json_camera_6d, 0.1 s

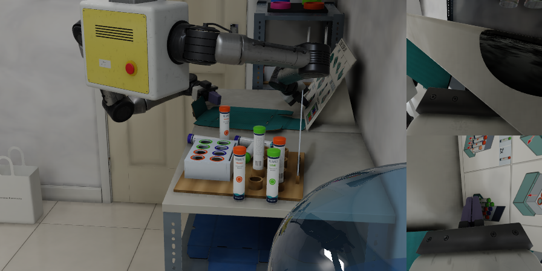R 395 -136 2223, 61 44 66, 71 -67 -22, 0. L 56 -143 2242, 66 40 -64, 75 -24 62, 0. Base. Camera 1528, 0 -94 -34
{"right": {"position": [0.395, -0.136, 2.223], "rotation": [-0.340, -0.602, 0.722, 0.713, -0.666, -0.219], "gripper": 0.000}, "left": {"position": [0.056, -0.143, 2.242], "rotation": [-0.094, 0.883, 0.460, 0.748, -0.242, 0.618], "gripper": 0.000}, "base": [0.000, 0.000, 0.000]}

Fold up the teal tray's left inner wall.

{"right": {"position": [0.403, -0.136, 2.233], "rotation": [-0.344, -0.602, 0.721, 0.713, -0.667, -0.217], "gripper": 0.005}, "left": {"position": [0.059, -0.146, 2.250], "rotation": [-0.094, 0.882, 0.461, 0.747, -0.243, 0.618], "gripper": 0.000}, "base": [0.000, 0.000, 0.000]}
